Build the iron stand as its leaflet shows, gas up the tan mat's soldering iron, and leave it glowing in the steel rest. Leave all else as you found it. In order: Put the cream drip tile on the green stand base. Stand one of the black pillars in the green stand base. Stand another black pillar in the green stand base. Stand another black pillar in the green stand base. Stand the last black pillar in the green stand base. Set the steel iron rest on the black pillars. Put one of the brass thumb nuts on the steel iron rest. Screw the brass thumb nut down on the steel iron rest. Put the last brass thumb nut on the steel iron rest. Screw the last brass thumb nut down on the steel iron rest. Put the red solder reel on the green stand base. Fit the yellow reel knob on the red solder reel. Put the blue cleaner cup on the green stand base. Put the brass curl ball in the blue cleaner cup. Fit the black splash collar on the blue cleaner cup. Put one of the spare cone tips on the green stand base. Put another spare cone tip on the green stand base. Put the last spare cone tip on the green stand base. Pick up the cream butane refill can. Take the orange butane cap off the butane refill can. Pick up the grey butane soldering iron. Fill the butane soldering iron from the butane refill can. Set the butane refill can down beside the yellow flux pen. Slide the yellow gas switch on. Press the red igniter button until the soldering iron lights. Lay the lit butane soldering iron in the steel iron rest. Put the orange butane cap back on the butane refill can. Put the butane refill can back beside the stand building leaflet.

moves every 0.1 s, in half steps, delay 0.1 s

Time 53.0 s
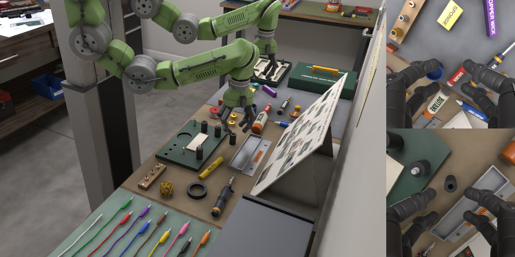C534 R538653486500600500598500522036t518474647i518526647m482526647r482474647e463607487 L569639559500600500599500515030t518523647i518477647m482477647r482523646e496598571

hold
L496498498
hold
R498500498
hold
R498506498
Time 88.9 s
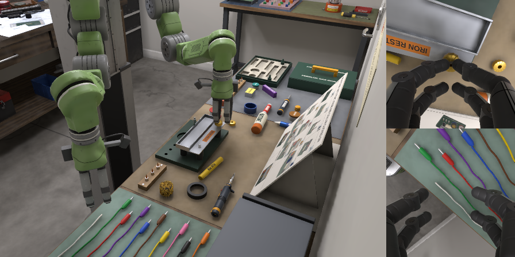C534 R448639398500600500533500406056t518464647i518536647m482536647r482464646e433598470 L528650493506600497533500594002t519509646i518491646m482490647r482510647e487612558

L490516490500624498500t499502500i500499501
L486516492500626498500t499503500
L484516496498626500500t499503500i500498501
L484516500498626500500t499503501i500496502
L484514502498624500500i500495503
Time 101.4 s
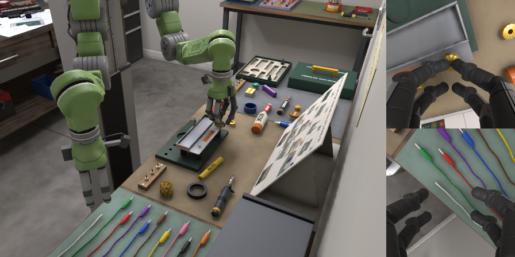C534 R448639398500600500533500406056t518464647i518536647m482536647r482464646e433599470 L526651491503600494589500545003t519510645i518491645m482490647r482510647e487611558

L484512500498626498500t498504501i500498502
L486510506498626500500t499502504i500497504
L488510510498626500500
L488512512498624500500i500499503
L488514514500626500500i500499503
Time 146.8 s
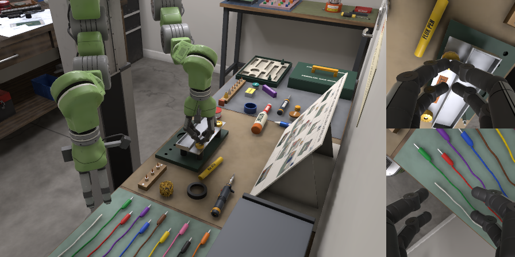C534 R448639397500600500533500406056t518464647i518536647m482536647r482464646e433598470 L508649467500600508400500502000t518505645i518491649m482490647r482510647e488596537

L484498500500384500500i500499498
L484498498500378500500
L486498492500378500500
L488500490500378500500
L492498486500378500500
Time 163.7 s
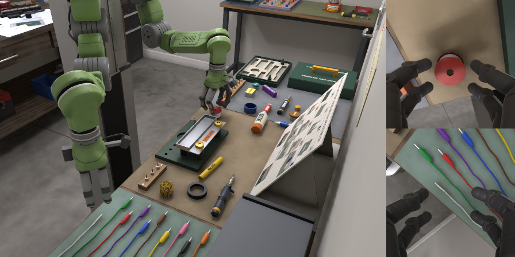C534 R448639397500600500533500406056t518464647i518536647m482536647r482464646e433599470 L524662534500600500426500433050t518533647i518467647m482467647r482533647e466608584

L500526502
L500516502
L500506502
hold
hold
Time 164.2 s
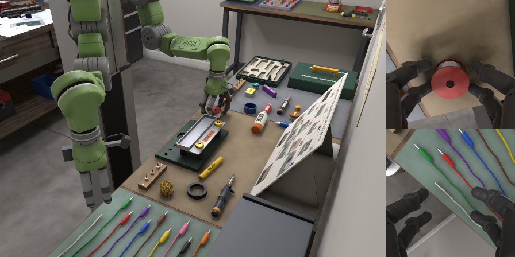C534 R448639397500600500533500406056t518464647i518536647m482536647r482464646e433599470 L525668534500600500427500432050t518533647i518467647m482467647r482533647e466610584

Lt500495500i500505500m500505500r500494500
hold
Lt500494500i500505500m500506500
Lt500494500i500505500m500506500r500494500
Lt500494500i500505500m500506500r500494500
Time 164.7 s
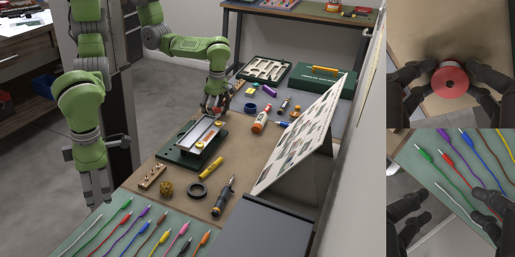C534 R448639397500600500533500406056t518464647i518536647m482536647r482464646e433599470 L525668534500600500427500432037t518526647i518473647m482474647r482527647e466610584

Lt500494500i500505500m500506500r500494500
Lt500494500i500505500m500506500r500494500
Lt500494500i500505500m500506500r500494500
Lt500494500i500505500m500501500r500494500
Lt500500499i500505500m500500499r500499499
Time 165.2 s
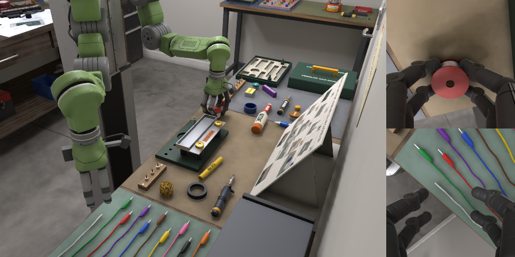C534 R448639397500600500533500406056t518464647i518536647m482536647r482464646e433599470 L525668534500600500427500432023t518518647i518479647m482479648r482520647e466610584

Lt500494498i500507498m500510497r500492497
Lt500485493i500521491m500526490r500478491
Lt500478490i500528486m500532485r500470485
Lt500480491i500526488r500470486
L498494500t499484493i500523489m500531485r500470485
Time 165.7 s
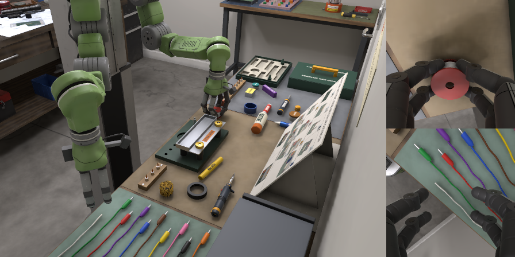C534 R448639397500600500533500406056t518464647i518536647m482536647r482464646e433599470 L525668534500600500427500432012t519512645i518485645m482481647r482518646e466610584

L494484496t499486494m500532485
L486464484500498500500m500532484r500470485
L472446470500494500500
L458432452500490500500t499485493i500524488m500534483r500468484
L444428434500486500500t499483492i500528486m500537480r500465481
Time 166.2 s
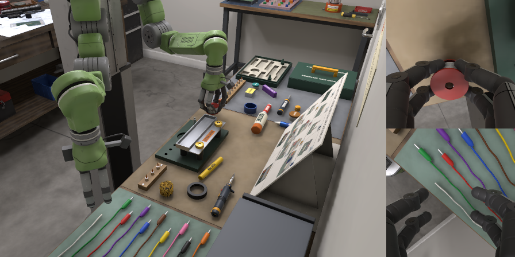C534 R448639397500600500533500406056t518464647i518536647m482536647r482464646e433599470 L519658528501600500430500429010t519511645i518485645m482481647r482518646e468608585

L438438426500484502500t499481490i500531483m500541477r500461478
L438458426500484502500t499480489i500533481m500542475r500460476
L450482438498486502500t499479488m500540477r500461478
L464506458498492502500
L480518478498496502500
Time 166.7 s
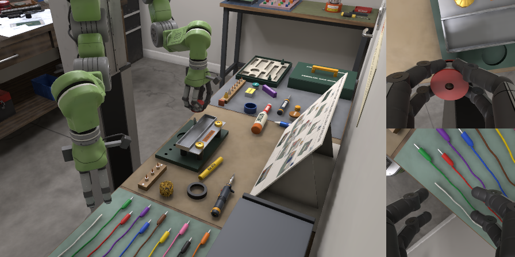C534 R448639397500600500533500406056t518464647i518536647m482536647r482464646e433599470 L506650511500600500439500421006t520508643i518487644m482481647r482518646e475607579

L492518494
L498510502
hold
L500500502
hold
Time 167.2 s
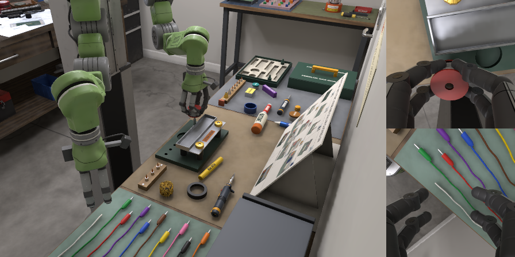C534 R448639397500600500533500406056t518464647i518536647m482536647r482464646e433599470 L505652510500600499439499421005t520508643i518487644m482481647r482518646e475608579

hold
L500500502504500500500
L500502500508500500500
L500506500510500498500
L500508500510500494500
L496510502502500488500
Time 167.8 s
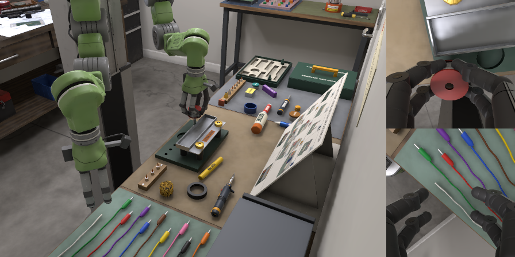C534 R448639397500600500533500406056t518464647i518536647m482536647r482464646e433599470 L505653510500600504439503421005t520508643i518487644m482481647r482518646e476608577

L494512504494500484500
L494512506492500486500
L494510506494500490500
L498508504
hold
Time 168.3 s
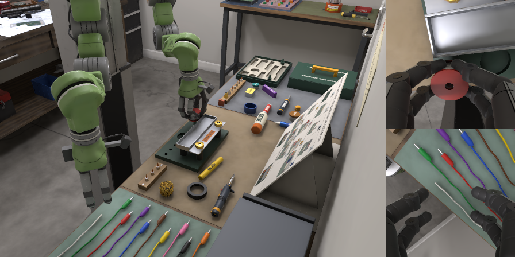C534 R448639397500600500533500406056t518464647i518536647m482536647r482464646e433599469 L504657510512599502440509421005t520508643i518487644m482481647r482518646e475610581

L504502500
L504502498
L504502500502498504500
L504502500504500508500
L504504500506500512500
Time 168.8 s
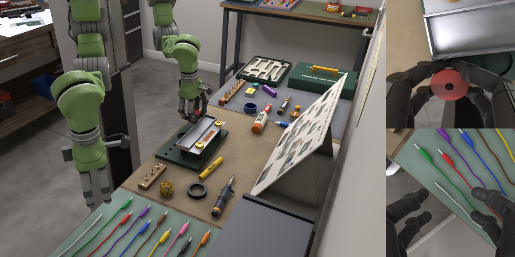C534 R448639397500600500533500406056t518464647i518536647m482536647r482464646e433599470 L505658510509600503440508420004t520507643i518487644m482481647r482518646e476610579

L504506500508500514500
L504504500506500512500
L502502500504500508500
L502500502502500504500
hold
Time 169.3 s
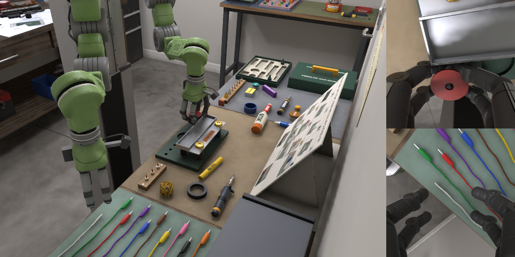C534 R448639397500600500533500406056t518464647i518536647m482536647r482464646e433599470 L505659510500600508439506421004t520507643i518487644m482481647r482518646e477609575

L500498502
hold
L500500502
L500508502
L500518502
L500524502
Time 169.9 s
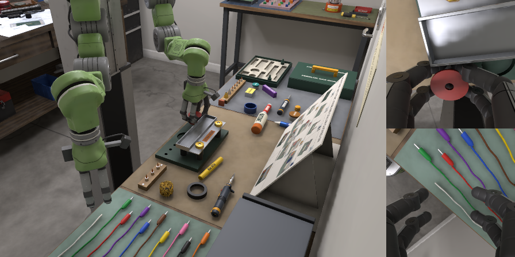C534 R448639397500600500533500406056t518464647i518536647m482536647r482464646e433599470 L505660510499600509439506421004t520507643i518487644m482481647r482518646e477609575

L500522502
L500514502
hold
hold
hold
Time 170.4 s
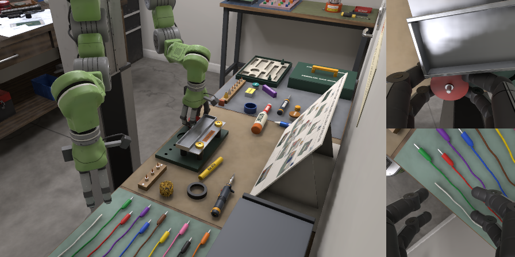C534 R448639397500600500533500406056t518464647i518536647m482536647r482464646e433599470 L505664510499600509439506421004t520507643i518487644m482481647r482518646e477611575

Lt499486492i500527484m500536480r500465481
Lt499500498i500511494m500519491r500482492
Lt499517503i500490501m500497499r500504500
Lt499522504i500482503m500489500r500512501
Lt499523504i500479503m500487500r500513501
Lt499512501
Lt499503500i500495500m500496500r500504500
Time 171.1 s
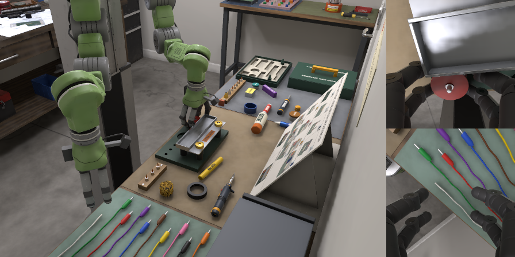C534 R448639397500600500533500406056t518464647i518536647m482536647r482464646e433599470 L505664510499600508439506421044t519531647i518471647m482471646r482529647e477611575

Li500501500r500500499
Lt500498500i500502500m500501500r500499500
hold
L498496502
L498490502
L500476502
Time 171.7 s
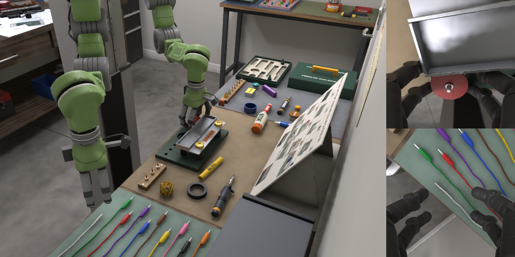C534 R448639397500600500533500406056t518464647i518536647m482536647r482464646e433599470 L505663510499600508439506421045t518531647i518469647m482469646r482531647e477611575

L500456502
L510440506500490500500
L528432512500474500500
L556442522500450500500
L584464532498424500500
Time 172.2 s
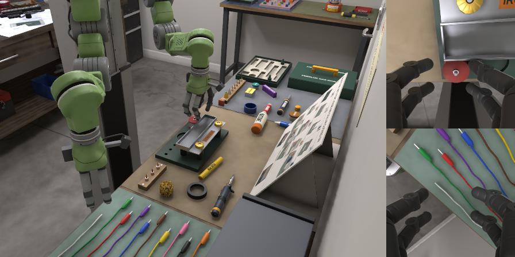C534 R448639397500600500533500406056t518464647i518536647m482536647r482464646e433599469 L511649512498600508455506411046t518531647i518469647m482469646r482531647e478605573

L608484538498404498500
L618500542500396498500
L620508544500394498500
L620510546500394496500
L618510546500392494500
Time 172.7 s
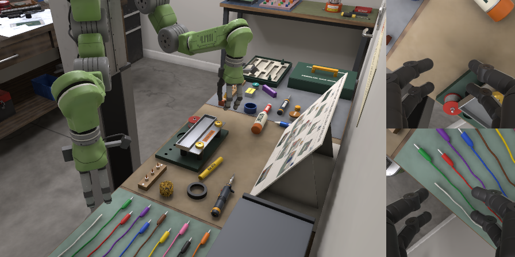C534 R448639397500600500533500406056t518464647i518536647m482536647r482464646e433599470 L537648520494600502534504406045t518531647i518469647m482469646r482531647e484607568

L616508544500392494500
L616508544502394496500
L618508544502394496500
L620508544502394496500
L618508542502394494500
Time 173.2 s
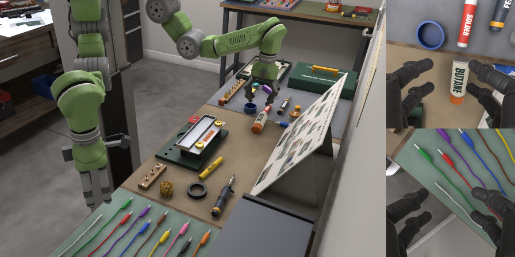C534 R448639397500600500533500406056t518464647i518536647m482536647r482464646e433599470 L571651532496600498599504484045t518531647i518469647m482469646r482531647e506610563

L618508542504392494500
L616510542504392496500
L616512542502394496500
L612518540502400496500
L594520532502416498500e574444502
